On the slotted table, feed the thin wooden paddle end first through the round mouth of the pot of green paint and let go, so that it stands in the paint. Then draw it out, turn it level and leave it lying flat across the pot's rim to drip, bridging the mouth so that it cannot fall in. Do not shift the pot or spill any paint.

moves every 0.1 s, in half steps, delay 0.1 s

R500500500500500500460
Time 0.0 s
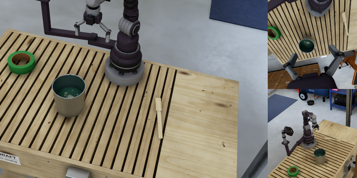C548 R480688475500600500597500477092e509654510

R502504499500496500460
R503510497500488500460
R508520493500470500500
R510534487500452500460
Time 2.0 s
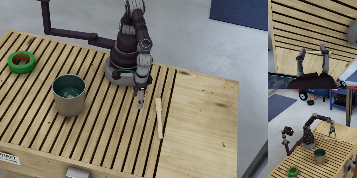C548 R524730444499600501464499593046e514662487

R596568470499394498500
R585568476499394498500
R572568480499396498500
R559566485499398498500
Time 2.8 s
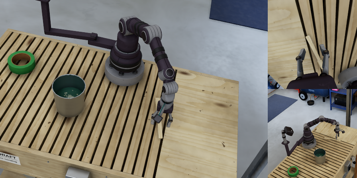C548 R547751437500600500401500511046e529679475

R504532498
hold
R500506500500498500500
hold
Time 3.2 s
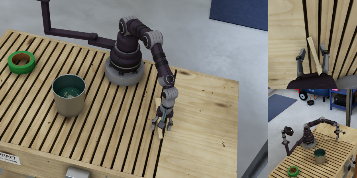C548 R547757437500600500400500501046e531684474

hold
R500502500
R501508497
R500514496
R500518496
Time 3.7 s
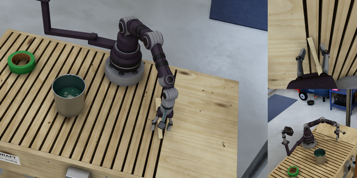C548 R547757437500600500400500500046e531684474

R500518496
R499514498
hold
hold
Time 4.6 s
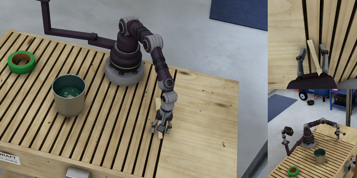C548 R547760436500600500400500500042e531687473

R500500500500500500465
hold
hold
hold
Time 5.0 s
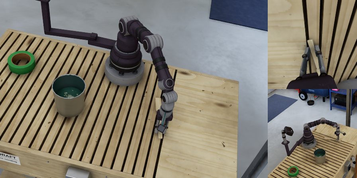C548 R548760436500600500400500500016e531687473

hold
hold
hold
R500490500
R500476500
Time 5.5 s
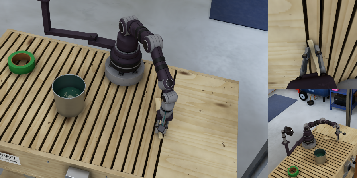C548 R548760436500600500400500500015e531687473

R500448496497500499500
R500422489496502500500
R492398475489512500500
R482386460481524501500
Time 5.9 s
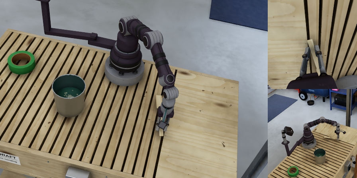C548 R548754436500600499400500501015e531683474

R466384447471538503500
R447390439465550505500
R428400439463556509500
R412408443464560512500
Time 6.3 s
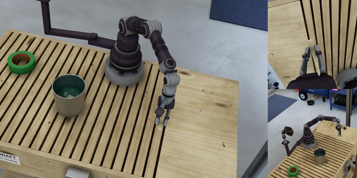C548 R543736428497599486402500518015e529675478

R398416451465562514500
R388420459468562517500
R380424469469562519500
R373428480472560522500
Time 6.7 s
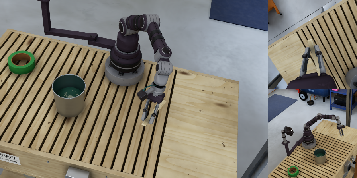C548 R528721420483594470413500549015e527671480

R371432492473560524500
R370436503476560527500
R369438517479560528500
R369440527482560529500
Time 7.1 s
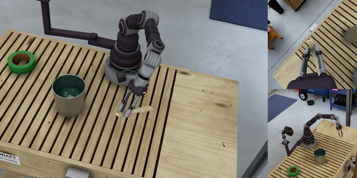C548 R507710418461586466434500575015e525669481

R371444539482560531500
R374448551486560534500
R377450565488562535500
R382454576491562536500
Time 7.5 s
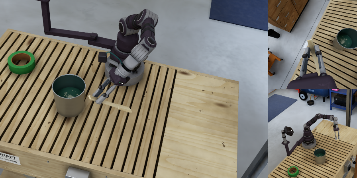C548 R487701423439575475462500593015e525669481

R391456587495564536500
R398460595498564538500
R410464603502564538500
R423470607505564539500
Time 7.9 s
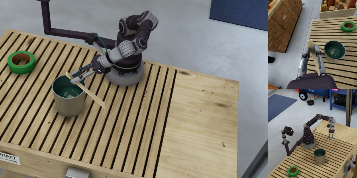C548 R468693436420560497496500600015e525671480

R438474607508564540500
R453478601511564539500
R467484589512558536500
R479490575515550531500e486548467
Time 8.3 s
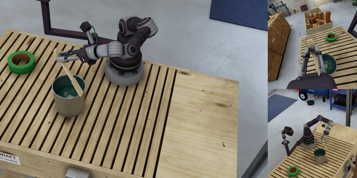C548 R458689451414545524527500596015e525675476

R488494555512536525500
R493496537509526518500
R497498520
hold
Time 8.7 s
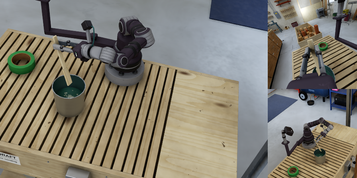C548 R455687463418526550552500585015e523682472

hold
hold
hold
R498512501
R498528501
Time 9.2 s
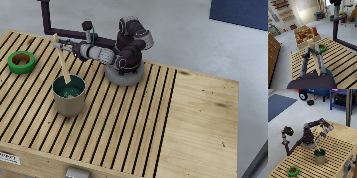C548 R454687465419524553555500584015e523683471

R496556502
R495580504
R489600509498500496500
R483610511496500491500
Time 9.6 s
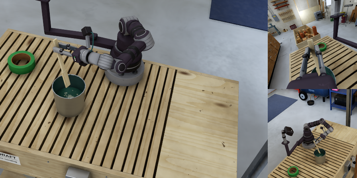C548 R454694465419524553555500584015e523684471

R481608512494500490500
R481598512493500488500
R485580510
R489562509495500493500
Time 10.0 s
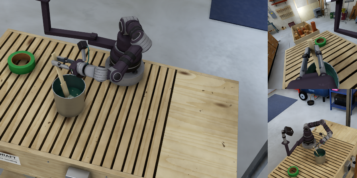C548 R451712467420529553555500584015e521685470

R493546505496500495500
R497536503
R499522503
R499512503
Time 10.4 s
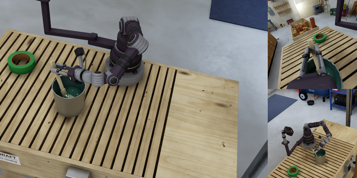C548 R449721468421532552555500584015e518686469

hold
hold
hold
hold
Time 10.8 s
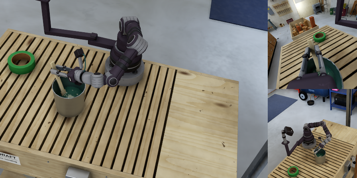C548 R449722468421533552555500584015e518687469

R499500498500500500531
hold
hold
hold
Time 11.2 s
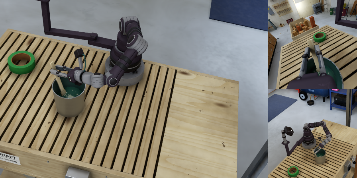C548 R449722468421533552555500584019e518687469

hold
hold
hold
hold
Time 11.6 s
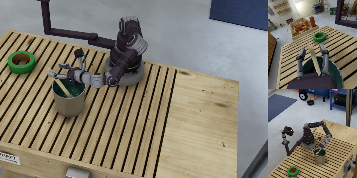C548 R449722468421533552555500584046e518687469

R502500499499500498500
R506502498498500496500
R512502493494500491500
R521504487492500486500
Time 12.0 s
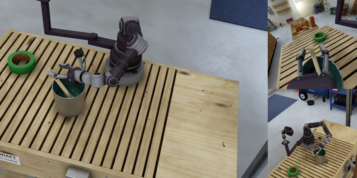C548 R449722468421534552555500584046e518686469

R526504483488500481500
R529506482487500479500
R527504482488500481500
R522504485490500485500
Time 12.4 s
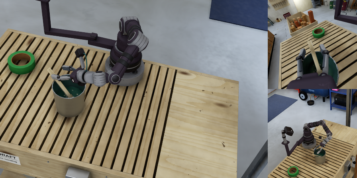C548 R453723466425543550555500584046e518683470

R513502490
R507502495496500495500
hold
hold
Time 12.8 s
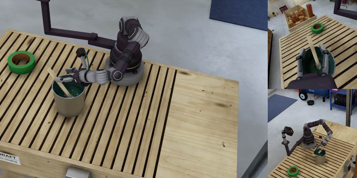C548 R456723464428550547555500584046e518681471

hold
R491504504500498500500
R480510508500496500500
R463520515500490500500
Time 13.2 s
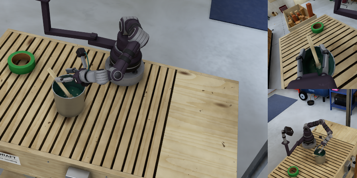C548 R456724464428551547555500584046e518681471

R454528521500484500500
R456528520
R467522515
R482514509
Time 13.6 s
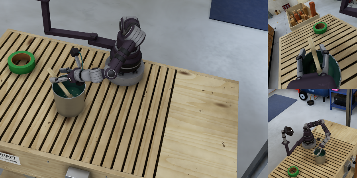C548 R449727467425551542549500587046e515680472

R491506506
hold
R498500501500500500460
R500500500500500500460
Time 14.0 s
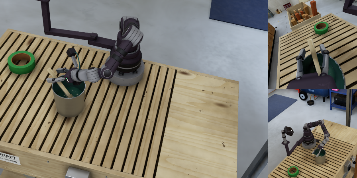C548 R447729468424551541548500588046e513680471

R500500500500500500460
hold
R500500500500500500460
hold
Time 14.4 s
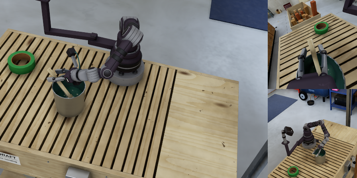C548 R447729468424551541548500588033e513680471

hold
hold
hold
hold
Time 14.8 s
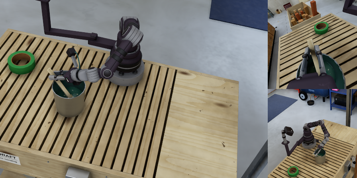C548 R447729468424551541548500588015e513680471

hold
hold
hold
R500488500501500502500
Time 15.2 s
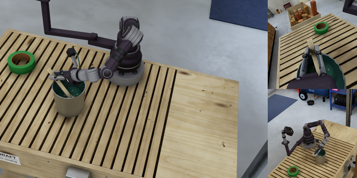C548 R447729468424551541548500588015e513680471

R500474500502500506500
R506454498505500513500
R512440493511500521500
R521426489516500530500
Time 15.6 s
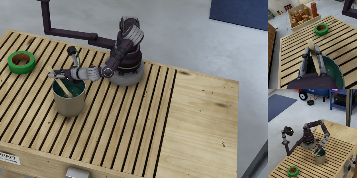C548 R447726468423548542548500588016e514679472

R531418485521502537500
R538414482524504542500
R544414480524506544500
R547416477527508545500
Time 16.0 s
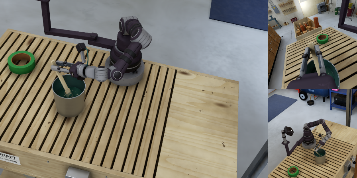C548 R451713466416529547549500587016e522683471

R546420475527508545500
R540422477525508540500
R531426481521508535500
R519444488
